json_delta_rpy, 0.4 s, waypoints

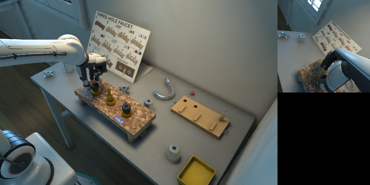R 486 132 140, 0 0 -100, 88 48 -1, 44, tips 22 32 177, 33 98 178, 9 98 178, -14 57 94, -30 55 85. Base. Camera 86 -519 777, 54 47 -70, 66 -76 -1

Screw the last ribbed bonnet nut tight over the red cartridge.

{"arm": {"position": {"x": -3.3, "y": -25.9, "z": 0.4}, "rotation": {"roll": 0.3, "pitch": -0.1, "yaw": 0.0}, "grip": 0.31, "thumb": {"thumb_x": -0.1, "thumb_y": 2.2, "thumb_z": -0.2}, "index": {"index_x": 0.1, "index_y": 0.1, "index_z": -0.6}, "middle": {"middle_x": 0.2, "middle_y": -0.7, "middle_z": 0.1}, "ring": {"ring_x": -0.1, "ring_y": 0.5, "ring_z": -0.5}, "little": {"little_x": 0.3, "little_y": 0.0, "little_z": -0.2}}, "base": {"forward": 0.1, "left": 0.2, "turn_left": 0.0}}
